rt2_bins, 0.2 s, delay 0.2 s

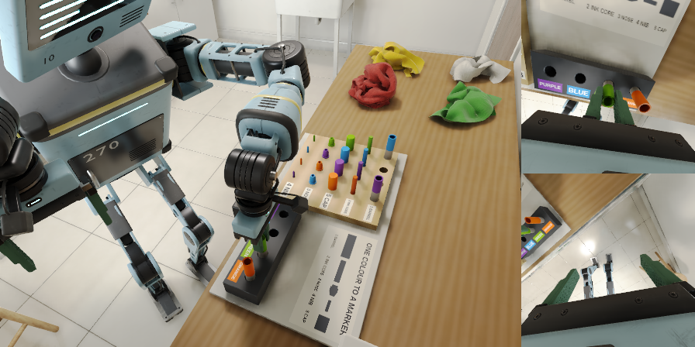R 461 -196 290, 0 0 -100, 0 -100 0, 110. L 566 89 99, 0 0 -100, 41 -91 0, 20. Base. Camera 910 -143 702, -58 42 -70, 66 75 -9

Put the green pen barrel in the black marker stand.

0 128 128 128 128 128 128 0 128 128 127 128 128 128 255 128 128 128
